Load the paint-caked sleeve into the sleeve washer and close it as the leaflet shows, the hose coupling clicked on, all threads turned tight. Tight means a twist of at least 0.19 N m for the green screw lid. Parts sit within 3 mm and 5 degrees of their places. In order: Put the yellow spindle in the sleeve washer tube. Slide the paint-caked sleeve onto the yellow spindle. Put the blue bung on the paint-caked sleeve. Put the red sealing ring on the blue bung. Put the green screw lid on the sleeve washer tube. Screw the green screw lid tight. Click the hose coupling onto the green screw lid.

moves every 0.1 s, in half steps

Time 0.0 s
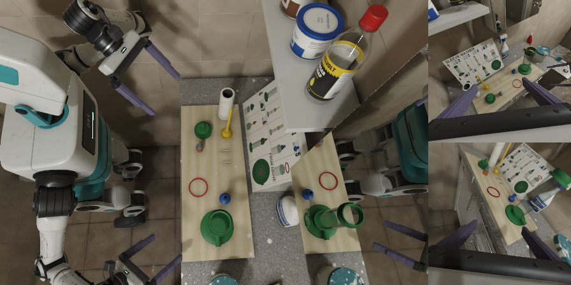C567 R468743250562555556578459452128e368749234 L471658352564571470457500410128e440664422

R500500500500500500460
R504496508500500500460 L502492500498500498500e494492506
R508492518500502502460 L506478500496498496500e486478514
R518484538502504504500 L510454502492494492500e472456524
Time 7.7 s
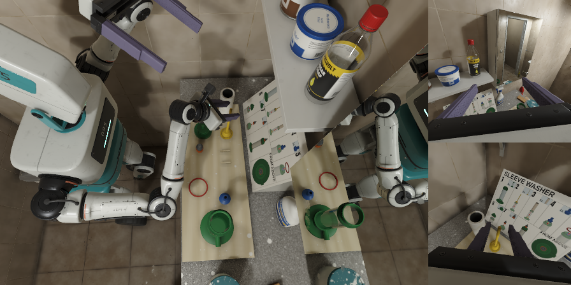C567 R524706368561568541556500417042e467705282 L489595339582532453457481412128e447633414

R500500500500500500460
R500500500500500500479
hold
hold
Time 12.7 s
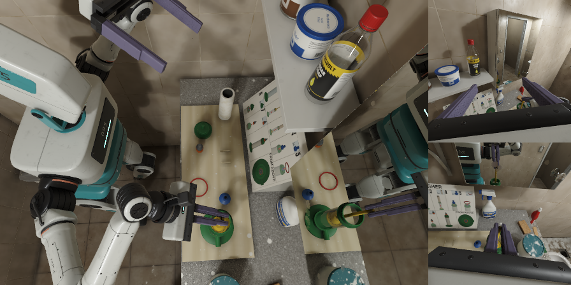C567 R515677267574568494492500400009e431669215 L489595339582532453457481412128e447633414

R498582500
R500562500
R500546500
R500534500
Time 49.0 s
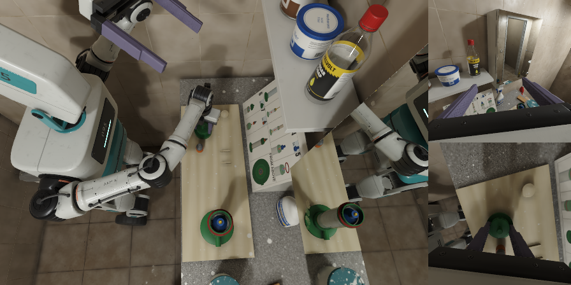C567 R497753369500600500595500467053e464682301 L489595339582532453457481412128e447633414

R500500500500500500490
R500498500500500500490
R500488500500500500490
R500470502
R500444500
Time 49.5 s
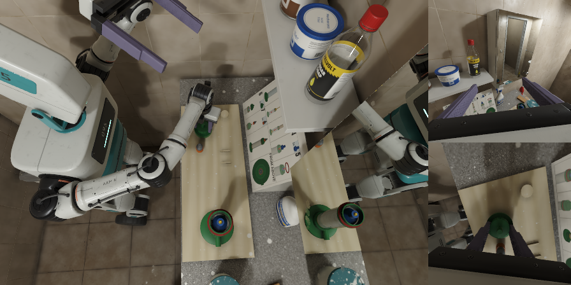C567 R497748369500600500594500467053e464680302 L489595339582532453457481412128e447633414

R500420498500498500500
R502408491500486500500
R504408481500472500500
R506416462500464500500
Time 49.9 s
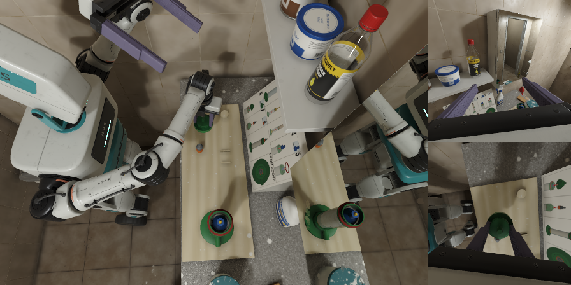C567 R497731367500600500597500478053e462671301 L489595339582532453457481412128e447633414

R508426443500462500500
R512434426498462502500
R513440415498464502500
R513442413498464500500
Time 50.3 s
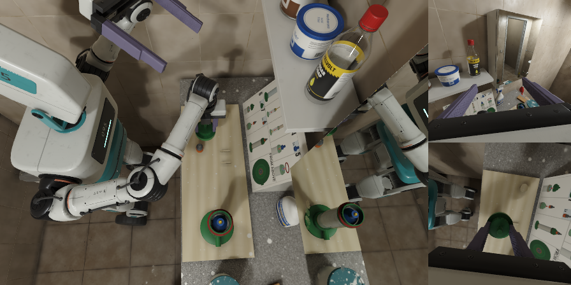C567 R500715350500600500600500509053e463665288 L489595339582532453457481412128e447633414

R513442413498462500500
R513440413498462500500e488466439
R513442411500464500500e482458440
R513442411500464502500e475456446
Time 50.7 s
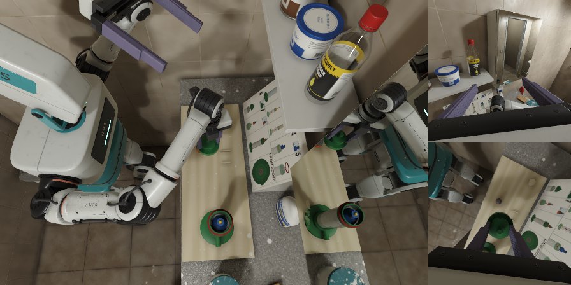C567 R503702330500600500593499537053e461657274 L489595339582532453457481412128e447633414

R513444413498462502500e471458455
R515446413498462500500e472462457
R515452411500462500500e472466457
R514458409500464500500e472470459
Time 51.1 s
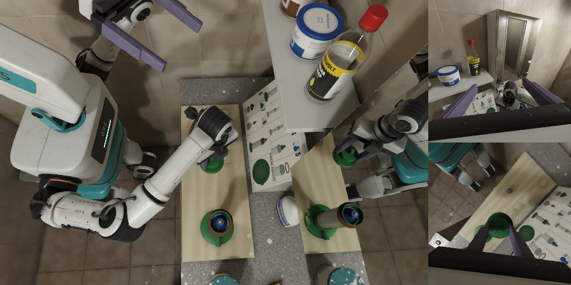C567 R506691311500600501579500562053e455649264 L489595339582532453457481412128e447633414

R514466407498464500500e473480461
R515474404498462500500e477486464
R515480404500462500500e479490462
R515488402500462498500e484498458
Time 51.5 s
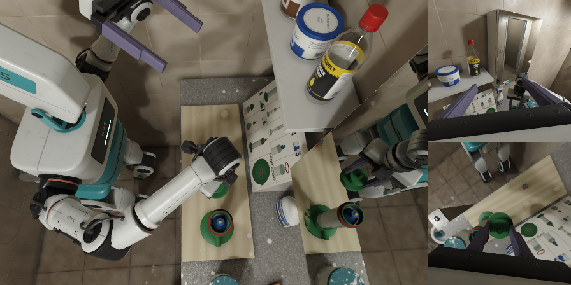C567 R509685290500600501558499581053e450646255 L489595339582532453457481412128e447633414

R514494400498462498500e485502462
R515500404498466500500e487502470
R513504415498470500500e489506472
R511506438498478500500e493508479
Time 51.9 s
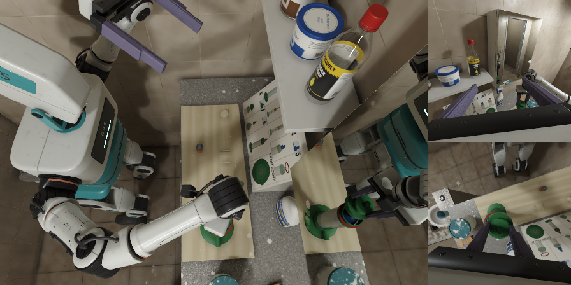C567 R512686271500600500537500593053e447647247 L489595339582532453457481412128e447633414

R506504462500486500500e497506488
R504502483
R501500496498498498500
hold
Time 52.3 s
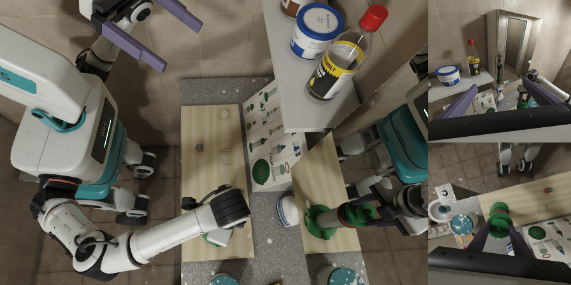C567 R513686267500600500533500594053e447647246 L489595339582532453457481412128e447633414

hold
hold
R502508498
R502516498
R502522498
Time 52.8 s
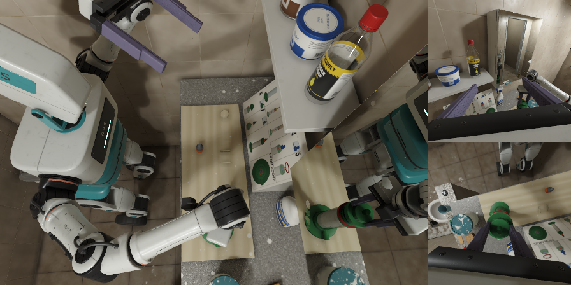C567 R513688267500600500533500594053e447648244 L489595339582532453457481412128e447633414

R502524498
R500522500
R500518500
R500514500
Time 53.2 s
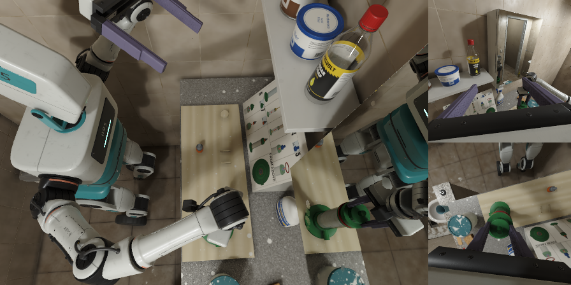C567 R513692267500600499533500594053e446650242 L489595339582532453457481412128e447633414

R500512500
R502510498
hold
R502504498
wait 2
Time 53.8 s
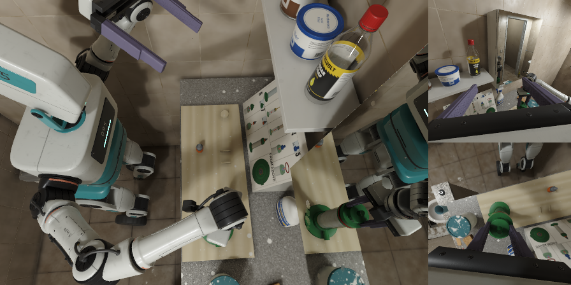C567 R513694267500600500533500594053e446650241 L489595339582532453457481412128e447633414

R502504498500526500500
R502504498500554500500
R500506498500580500500
R500506498500596500500e492488502
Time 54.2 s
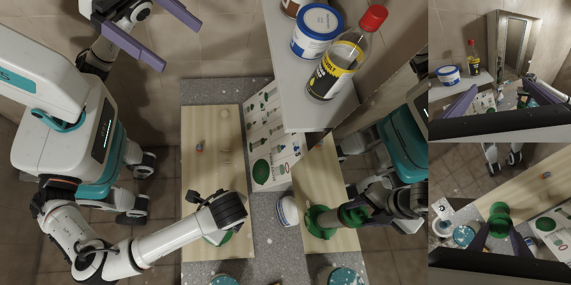C567 R513694267500600500556500583053e446650241 L489595339582532453457481412128e447633414

R500506498500604500500
R500506498500606500500
R500506500500604500500
R500506500500604500500
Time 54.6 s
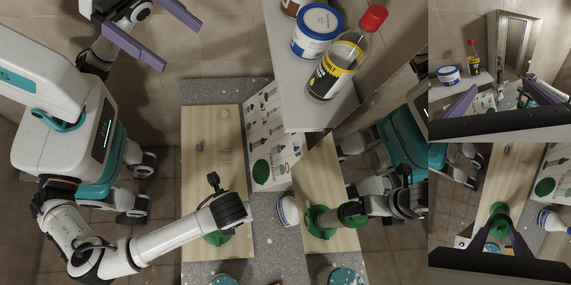C567 R513694267500600500599500511053e445647242 L489595339582532453457481412128e447633414

R500506500500606500500e491486504
R500506500500606500500
R500506502500606500500
R500506502500606498500
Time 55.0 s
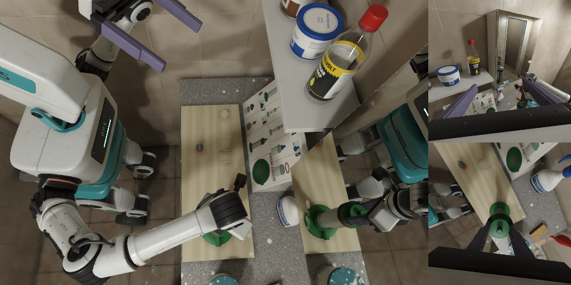C567 R512694267500600500578500437053e444645244 L489595339582532453457481412128e447633414

R500506502500604498500e492486508
R502506502500604500500
R503506503500606500500
R503506503500606498500
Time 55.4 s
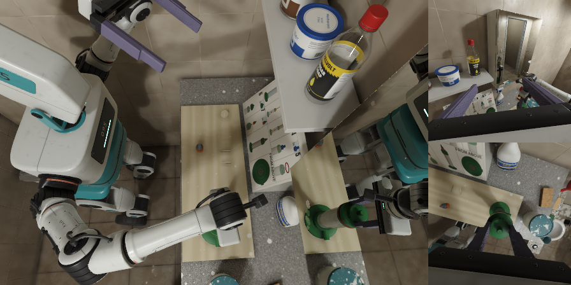C567 R512694267500600500511500401053e442642246 L489595339582532453457481412128e447633414

R502506502500604500500e498496502
R504506501500604500500e504502499
R504506501500606500500
R504506501500606500500e502500502
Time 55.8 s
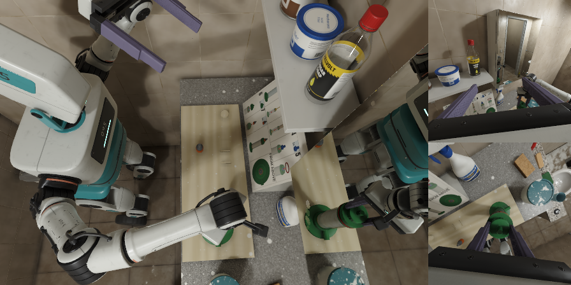C567 R512694267500600500438500422053e442642246 L489595339582532453457481412128e447633414

R504506501500604500500e503506497
R506506501500604500500
R506506499500606500500e502504500
R504506499500606498500
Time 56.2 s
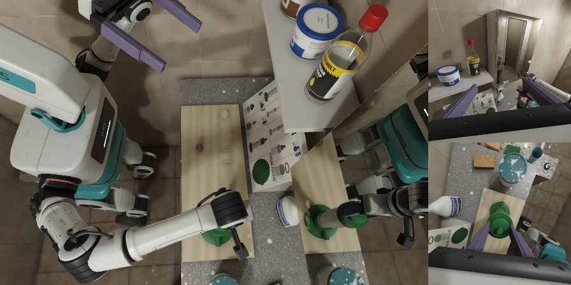C567 R513694268500600500401500488053e443642246 L489595339582532453457481412128e447633414

R504506499500606498500e501504496
R506506499500602500500
R505506497500588500500
R503504497500568498500
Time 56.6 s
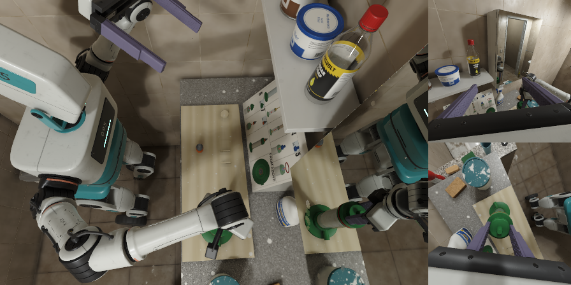C567 R513694267500600500418500558053e443642247 L489595339582532453457481412128e447633414

R503504497500540498500
hold
hold
R503504497500500498515
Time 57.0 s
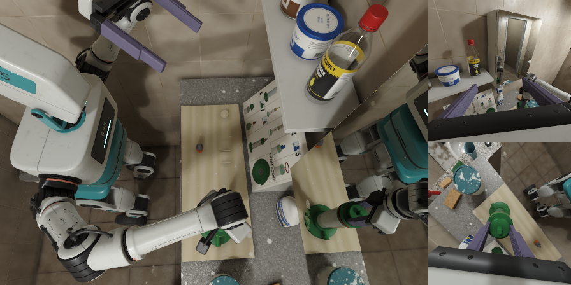C567 R513694267500600500429500571053e442641247 L489595339582532453457481412128e447633414

hold
hold
hold
R500500500500496500500
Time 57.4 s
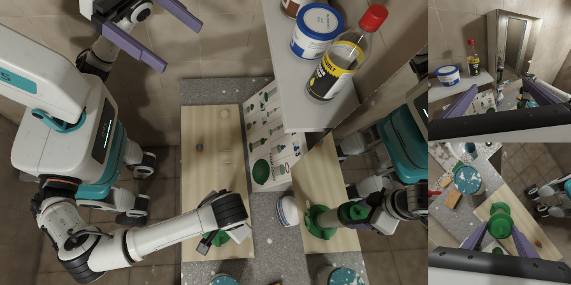C567 R513695267500600500429500571068e442641247 L490595339582532453457481412128e447633414

R500498502500476500500
R500498502500448500500
R500498500500424500500
R500498498498406500500
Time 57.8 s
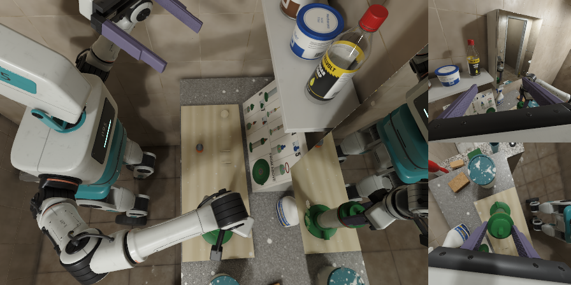C567 R513695267500600500409500542068e443643246 L489595339582532453457481412128e447633414

R500498500498398500500
R500498500500398500500
R500500500500398500500
R500500500500398500500
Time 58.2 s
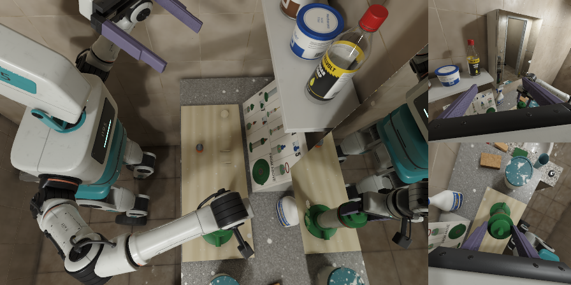C567 R513694267500600500406500467068e444646244 L489595339582532453457481412128e447633414

R498500500500398502500
R498500500500398500500
R500500500500398500500e501506496
R500500500498398500500
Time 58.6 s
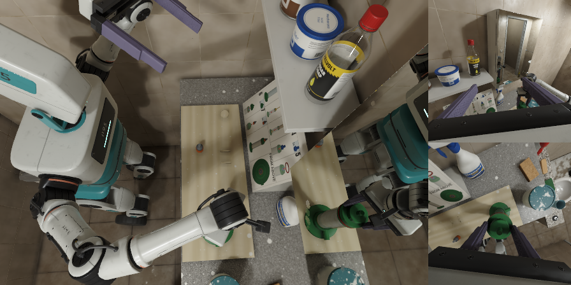C567 R513694267500600500464500407068e445648242 L489595339582532453457481412128e447633414

R500500500500398500500
R500500500500398500500
R500500500500398500500
R500500500500398500500
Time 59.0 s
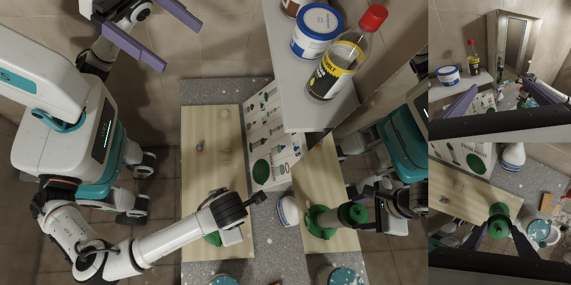C567 R513694267500600500539500408068e446650241 L489595339582532453457481412128e447633414

R500500500500398502500
R500502500498398502500e502504502
R498502500500396500500
R498500500500400500500
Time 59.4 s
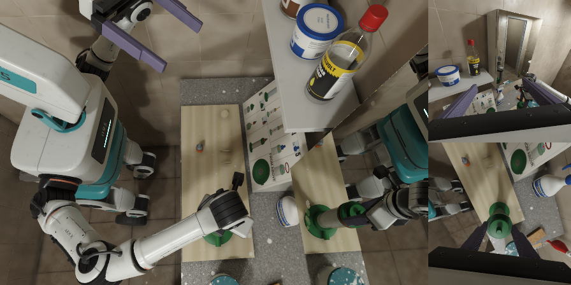C567 R513694267500600500592500462068e447652241 L489595339582532453457481412128e447633414

R500502500500416500500
R502502500500434500500
R500500500500462500500
hold
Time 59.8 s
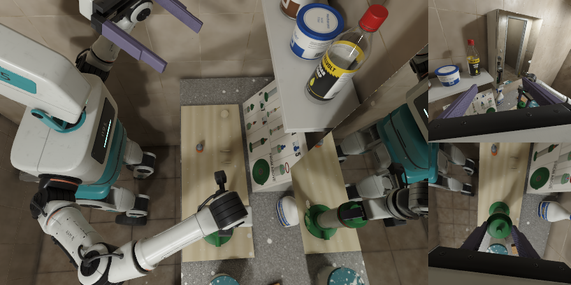C567 R513695267500600500600500501068e448653240 L489595339582532453457481412128e447633414

hold
R500500500500502500460
R500500500500500500460
R500500500500500500460
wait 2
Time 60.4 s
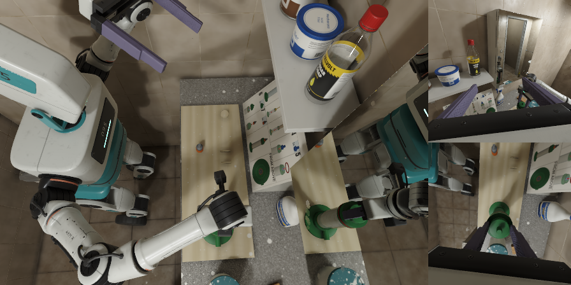C567 R513694267500600500600500501053e448653240 L489595339582532453457481412128e447633414

R502500500500500500460
R502500500500504500490
R502502500500526500490
R500502500500554500490
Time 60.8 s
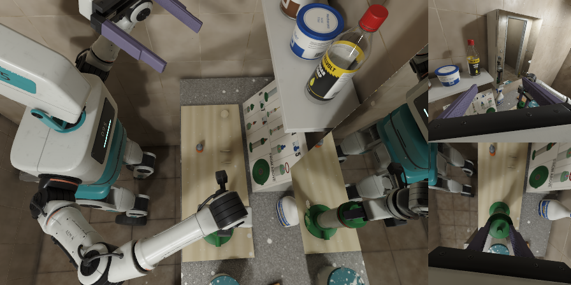C567 R513694267500600500600500497053e448653240 L489595339582532453457481412128e447633414

R500502500500580500500
R502504500500596500500e495488503
R502504500500604500500
R502504500500606500500
